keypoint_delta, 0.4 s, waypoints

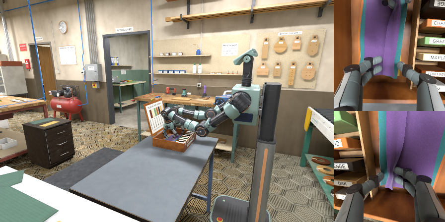R 115 620 1587, 18 97 -15, -88 22 42, 22, tips 0 -20 146, 12 19 147, -12 19 147. L 27 586 1446, 13 97 20, 90 -3 -43, 32, tips 0 25 145, 12 -24 147, -12 -24 147. Base. Camera 1458, 0 24 97, 100 0 0

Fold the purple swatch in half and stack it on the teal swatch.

R500500500496501502504499499t500500500i500500500m500499501 L499500500505500498497501502t500500500i500499500m500500500 B500500500
